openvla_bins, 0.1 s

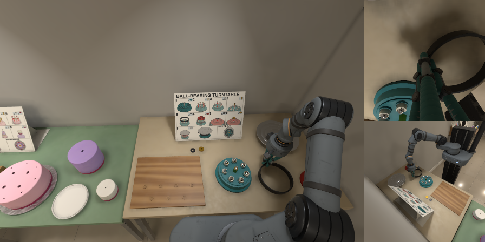R 460 228 927, 0 68 73, 98 15 -14, 9. Base. Camera 878, 0 -68 -73

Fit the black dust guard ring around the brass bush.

125 116 116 128 128 128 13 128 128 128
